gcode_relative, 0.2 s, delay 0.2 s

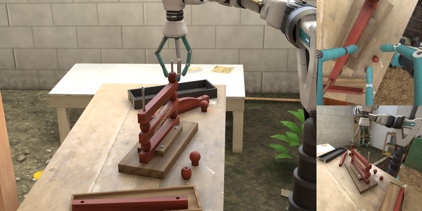R 456 -246 1014, 0 1 -100, -94 35 0, 56, tips 0 -34 199, 30 17 199, -30 17 200. Base. Camera 494 1457 1612, 2 -92 -39, -100 0 -4

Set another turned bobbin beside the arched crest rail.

G91 G1 X4.0 Y-40.6 Z14.5 A0.0 B0.0 C0.0 S55.8
